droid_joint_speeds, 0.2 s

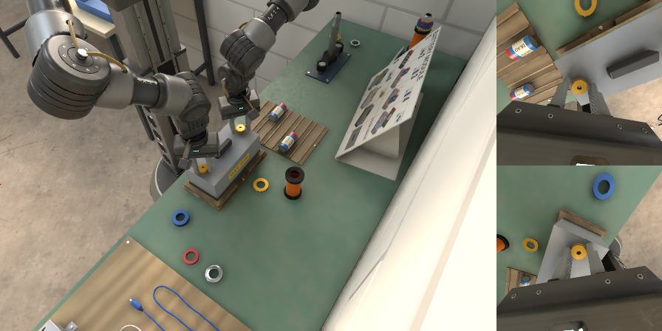R joints 80 25 -127 104 -51 -18 -152, 422 -213 923, 0 0 -100, -67 -74 0, 28. L joints 67 -7 -106 81 -73 -21 150, 393 -39 923, 0 0 -100, -48 -88 1, 36. Torso joints 945. Base. Camera 926 -483 1708, -43 38 -82, 70 71 -4

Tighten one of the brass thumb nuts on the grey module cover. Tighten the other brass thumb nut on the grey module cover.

[-0.05, 0.04, 0.09, -0.02, -0.05, 0.00, 0.41, 1.00, 0.04, -0.01, -0.07, 0.05, 0.06, 0.01, -0.38, 1.00, 0.000, 0.000, 0.000, 0.00]
